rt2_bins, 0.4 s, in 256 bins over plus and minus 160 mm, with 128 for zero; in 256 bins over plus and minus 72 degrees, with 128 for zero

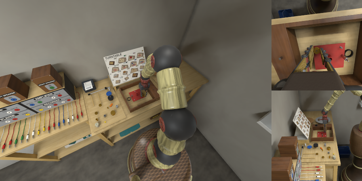R 530 -140 62, 0 1 -100, 2 100 1, 25. Base. Camera 45 160 899, 54 -24 -80, -41 -91 0

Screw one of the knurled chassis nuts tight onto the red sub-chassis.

0 128 128 128 128 128 128 176 128 128 128
